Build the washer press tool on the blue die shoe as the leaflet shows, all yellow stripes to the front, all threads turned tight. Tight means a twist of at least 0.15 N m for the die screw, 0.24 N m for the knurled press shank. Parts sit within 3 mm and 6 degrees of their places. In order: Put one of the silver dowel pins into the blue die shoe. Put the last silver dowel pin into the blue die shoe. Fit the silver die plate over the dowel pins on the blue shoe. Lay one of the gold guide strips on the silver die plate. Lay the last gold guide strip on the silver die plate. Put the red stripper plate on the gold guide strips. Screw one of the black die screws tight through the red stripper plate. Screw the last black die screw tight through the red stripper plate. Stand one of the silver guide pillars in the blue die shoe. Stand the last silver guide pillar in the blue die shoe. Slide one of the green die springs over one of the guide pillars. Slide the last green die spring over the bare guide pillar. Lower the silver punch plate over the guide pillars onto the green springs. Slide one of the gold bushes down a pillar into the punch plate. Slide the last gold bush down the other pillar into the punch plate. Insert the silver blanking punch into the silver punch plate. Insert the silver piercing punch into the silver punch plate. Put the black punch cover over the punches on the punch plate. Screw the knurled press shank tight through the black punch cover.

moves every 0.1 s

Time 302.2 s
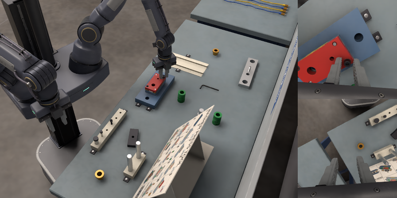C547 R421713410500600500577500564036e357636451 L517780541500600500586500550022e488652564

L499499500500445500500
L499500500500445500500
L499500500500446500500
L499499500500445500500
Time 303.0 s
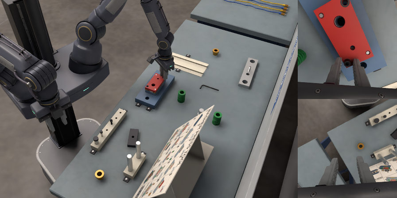C547 R421713410500600500577500564036e357635451 L517780541500600500450500587022e487650551

L499499500500446500500
L499499500500446499500e499500486
L499500500500445499500
L498500501500445500500
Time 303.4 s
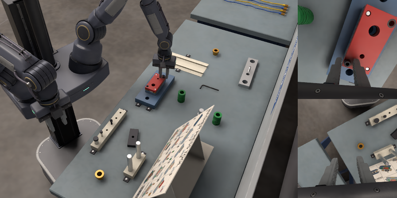C547 R421713410500600500577500564036e357635451 L517780541500600500401500512022e486649544

L499499501500445500500
L499499500500446500500
L499499500500446500478
L499499501500447500500
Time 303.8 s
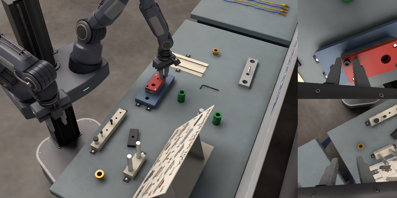C547 R421713410500600500577500564036e357635451 L517780541500600500425500434022e485650536

L499500501500450500500
L499500500500469500500
hold
L499499500500499500500
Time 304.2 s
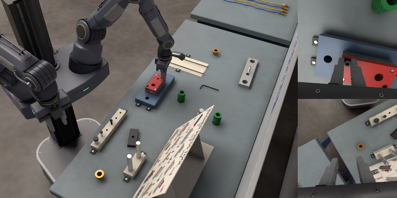C547 R421713410500600500577500564036e357635451 L517780541500600500464500407012e484651530

hold
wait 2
L499499500500523500500e501498511
L499499500500546500500
L499499500500555500500
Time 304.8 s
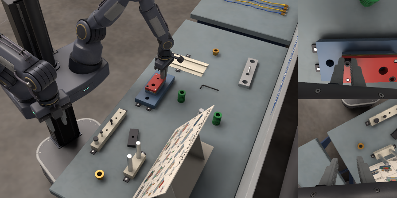C547 R421713410500600500577500564036e357635451 L517780541500600500435500424012e485650534

L499499500500554500500
L499499500499555500500
L499499500499554500500
L499499500500555500500
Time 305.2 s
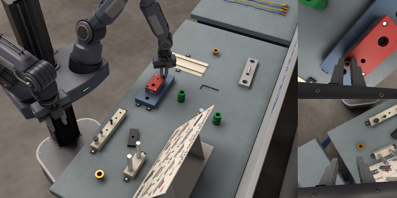C547 R421713410500600500577500564036e357635451 L517780541500600500401500487012e486650542

L499499500500554500500
L499499499500554500500
L498499500500555501500
L498499500500554501500e502502521
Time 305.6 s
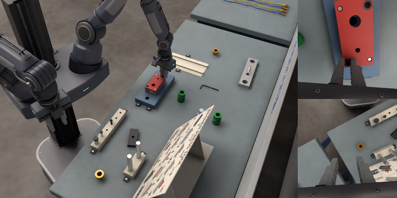C547 R421713410500600500577500564036e357635451 L517780541500600501431500573012e486650549

L498499500500553501500
L498499500499554500500
L498499500500555500500
L498499500500555500500
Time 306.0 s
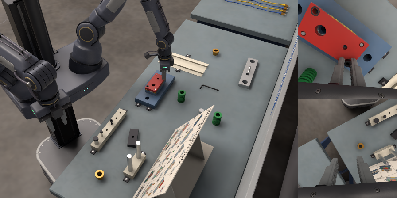C547 R421713410500600500577500564036e357636451 L517780541501600500506500600012e487651557

L499499500500555501500
L500499500500555500500
L500499500500555500500
L499499500500555500500
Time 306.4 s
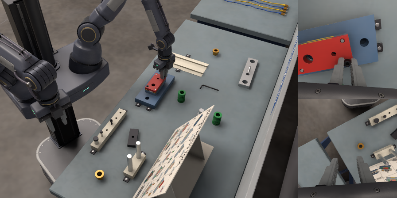C547 R421713410500600500577500564036e357636451 L517780541500600500578500562013e488652563

L499499500500554500500
L498499501500554500500
L499499501500555500500
L499499500500556500500
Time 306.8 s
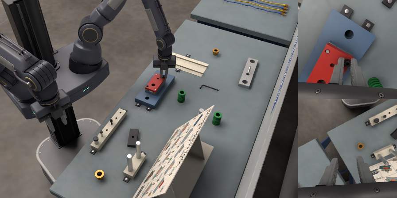C547 R421713410500600500577500564036e357636451 L517780541500600500599500485013e488654569

L499499500500556500500
L499500500499556500500e501507516
L499500500499550500500
L499500500500533499500
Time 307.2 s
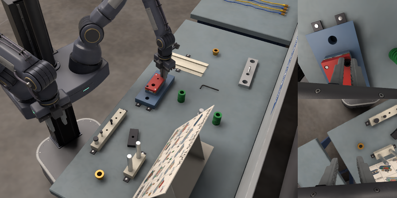C547 R421713410500600500577500564036e357636451 L517780541500600500558500418012e488657575

hold
L499500500500502500500
hold
hold
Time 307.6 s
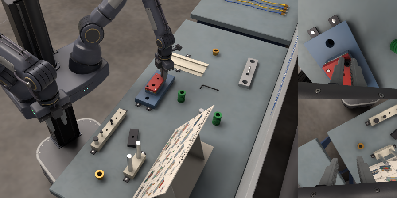C547 R421713410500600500577500564036e357636451 L517780541500600500549500413012e488657575

L499500500500500500511
hold
hold
hold
L499497500
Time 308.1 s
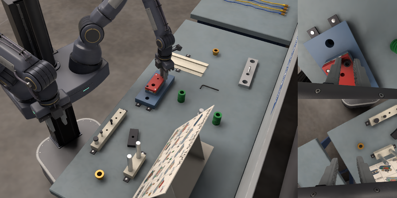C547 R421713410500600500577500564036e357636451 L517780541500600500549500413023e489657575

L498488501
L497479500
L494479495500495500500
L489483488500489500503
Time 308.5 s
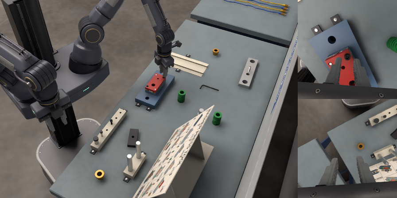C547 R421713410500600500577500564036e357636451 L516774540500600500551500414023e484652575

L480492478500479500500
L471499469500470500500
L467501464500466500500
L465501464500465500500
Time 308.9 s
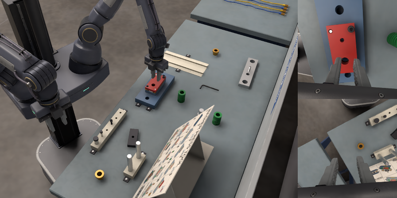C547 R421713410500600500577500564036e357636451 L507772529500600500577500436023e483649566

L465502463500464500500e506499473
L464503463499463500500
L464503463499463500500
L465502462500463500500
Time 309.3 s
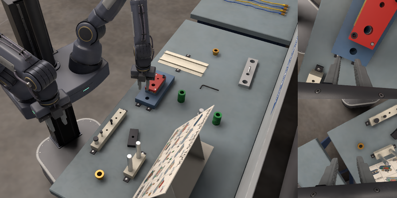C547 R421713410500600500577500564036e357636451 L491773513500600500599500485026e485648553

L465502463500463500500
L466502463500464500500
L465502463499464500500
L466502463499464500500
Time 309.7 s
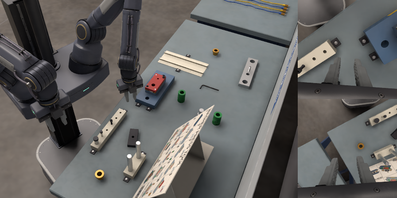C547 R421713410500600500577500564036e357636451 L474775495501600500589499545026e482648533

L465502463499464500500e486503459
L465502463500464500500e484503460
L468502466500466501500e480503463
L473501471499471501500e479502470
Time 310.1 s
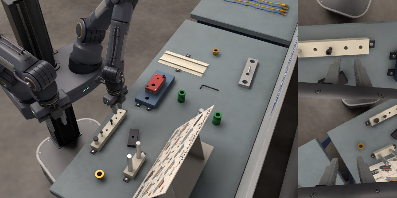C547 R421713410500600500577500564036e357636451 L460776479500600501554499584026e474650516

L480501479499479500500e484502479
L488500488500487500500
L495500495500494500500
hold
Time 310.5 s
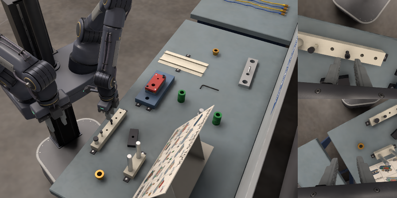C547 R420713410500600500577500564036e356636451 L454776472500600501534499594026e469650509

hold
hold
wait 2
L500500502
hold
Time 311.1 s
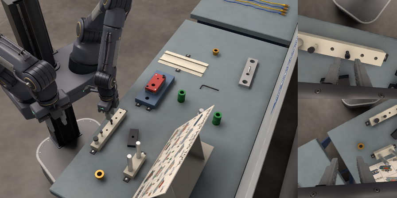C547 R421713410500600500577500564036e356636451 L454776472500600500535500594026e469650509

hold
L500499501
hold
L499501501
L499509501
L500516501
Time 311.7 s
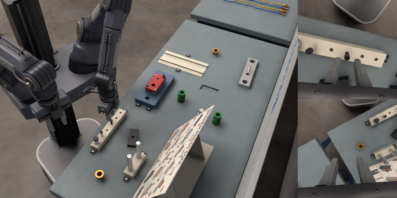C547 R420713410500600500577500564036e356636451 L454779473500600500535500594026e469651508

L500518500
L500515501499500500474
L499508501
L499503501
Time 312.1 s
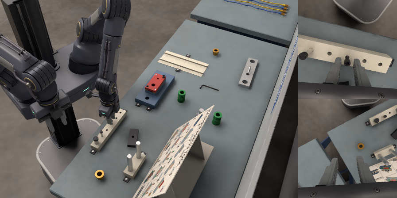C547 R421713410500600500577500564036e356636451 L454784472500600500535500594016e468655503

hold
hold
hold
hold
hold
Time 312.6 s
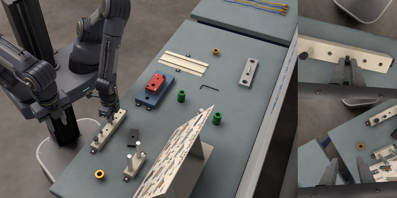C547 R421713410500600500577500564036e357636451 L454784472500600500535500594011e468654503

L500494501
L500487501
L499478502
L500473502500499500500
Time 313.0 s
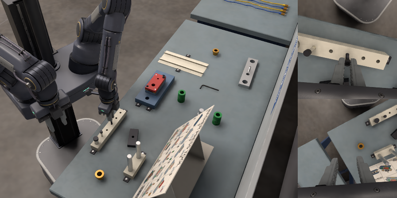C547 R421713410500600500577500564036e356636451 L454779472500600500535500594011e468651507

L504475506500492500500
L509481512500482500500
L515488521500468500500
L521493528500457500500e499488522
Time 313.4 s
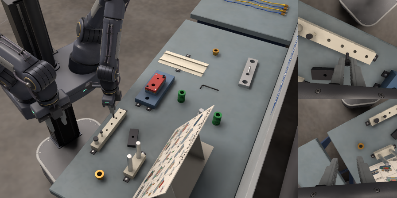C547 R421713410500600500577500564036e357636451 L458770477500600500508500600011e467645517

L524494532500451500500e500489523
L525495533501450500500e497490522
L525495533501450500500e495491521
L525495534500448500500e496491522
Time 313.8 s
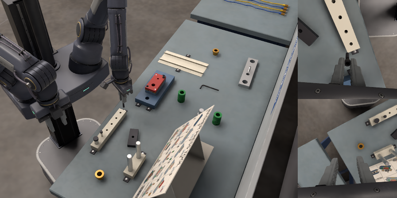C547 R421713410500600500577500564036e357636451 L469768491500600500436500577011e466640528

L524495533500450499500e496492520
L525495533501450499500
L525494533500449500500
L524495532500450500500
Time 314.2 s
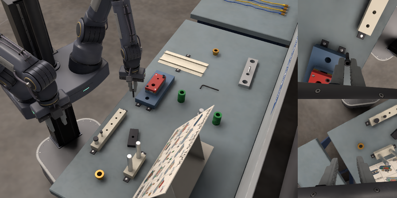C547 R421713410500600500577500564036e357636451 L479766504500600500402500519011e465637537

L524495533501450500500e494496508
L524495532501451500500e490496498
L523496529501454499500e490497489
L520497526501459499500e492500484
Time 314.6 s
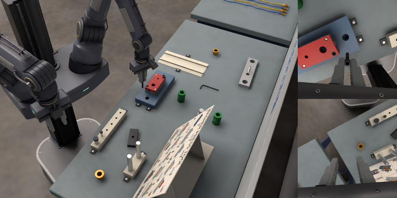C547 R421713410500600500577500564036e357636451 L491764519499600500421499438011e462636538

L514498519500471499500e495501484
L508499512500483499500e498502487
L504500506500492500500e500501492
Le500501497
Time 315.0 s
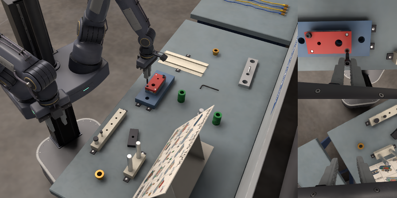C547 R421713410500600500577500564036e357635451 L496764525500600500443500418011e460636533

hold
L499499501
L499500501
L499506501500500499500
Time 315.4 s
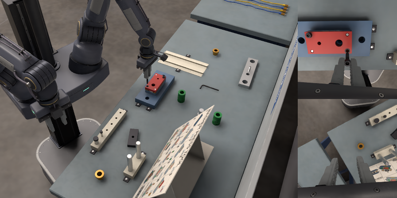C547 R421713410500600500577500564036e357636451 L496765525500600500444500417011e460636533

L499512501e509506488
L499510501e508506489
L499507500e507504494
L499506500e506503497
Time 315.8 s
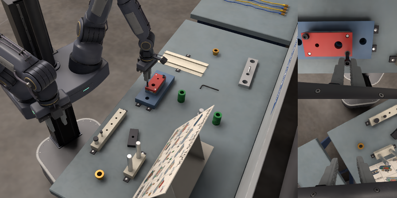C547 R421713410500600500577500564036e357636451 L496769525500600500444500417011e464638529

L499507501e507504497
L499510501e510506496
L499513501e514508495
L499515501
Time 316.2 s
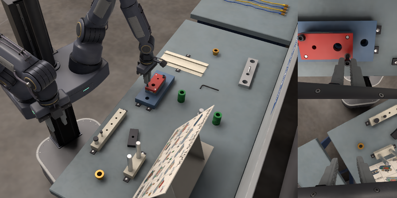C547 R421713410500600500577500564036e357636451 L496774525500600500444500417011e468641528

L500515500
L500511500
L500508500
hold
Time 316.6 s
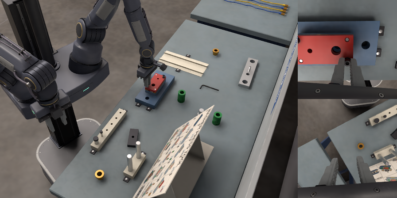C547 R421713410500600500577500564036e357635451 L496779525500600500444500417011e474645526

L500502501
hold
hold
L500502501500524500500
L500502501500547500500
